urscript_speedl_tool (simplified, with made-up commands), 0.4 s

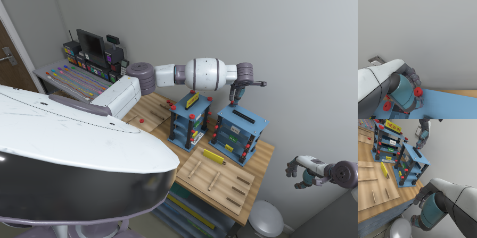R 522 694 415, 0 100 1, -3 -1 100, 31, tips 22 32 153, 33 84 154, 9 83 154. L 340 620 847, 2 100 -1, -11 -1 -99, 35, tips 22 -30 153, 34 -85 154, 9 -85 155. Base. Camera 890, 3 67 74, 100 -5 0

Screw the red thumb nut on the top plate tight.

right: speedl(in_tool([0.000, 0.000, 0.000, 0.00, 0.00, 0.00]), a=5)
right: rq_move(189)
right: set_thumb([0.000, 0.000, 0.000])
right: set_index([0.000, 0.000, 0.000])
right: set_middle([0.000, 0.000, 0.000])
left: speedl(in_tool([0.001, -0.002, -0.001, 0.02, 0.00, -1.81]), a=5)
left: rq_move(181)
left: set_thumb([0.000, 0.000, 0.000])
left: set_index([0.000, 0.000, 0.000])
left: set_middle([0.000, 0.000, 0.000])
set_base([0.000, 0.000, 0.000])
